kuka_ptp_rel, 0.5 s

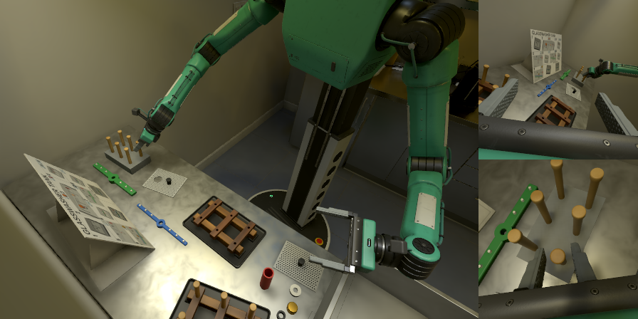R joints 25 43 -53 77 8 -58 -95, 625 -448 98, 49 -38 -78, -61 -79 0, 36. L joints -15 23 24 101 109 -73 114, 467 361 317, 57 -82 -11, -77 -57 29, 110. Torso joints 902. Base. Camera 844 482 848, -49 -55 -68, -79 61 7

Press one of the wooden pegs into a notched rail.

R: PTP_REL {A1 -0.13, A2 -1.69, A3 -0.44, A4 -3.48, A5 -1.28, A6 2.27, A7 0.65}
